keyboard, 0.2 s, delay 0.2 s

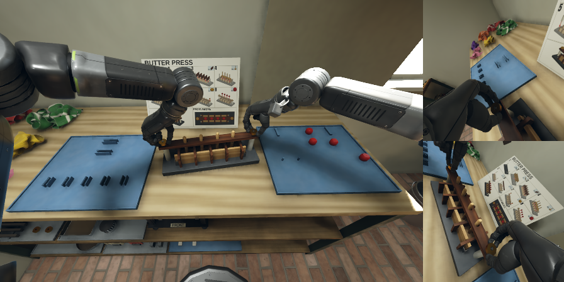R 144 375 413, 0 100 -1, -68 1 74, 19, tips 15 29 124, 24 64 125, 6 63 125, -10 40 60, -21 40 54. L -169 374 365, 0 100 0, 100 0 4, 19, tips 16 -29 124, 24 -64 125, 6 -63 125, -10 -40 60, -21 -40 54. Base. Head 6 37. Camera 496, -1 72 70, 100 2 0

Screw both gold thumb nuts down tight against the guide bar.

R> a1 e19 x15 thumb 1 3 0 index 0 -2 -1 middle 0 -2 -1 L> e19 x15 thumb 0 -3 -1 little 0 0 -1
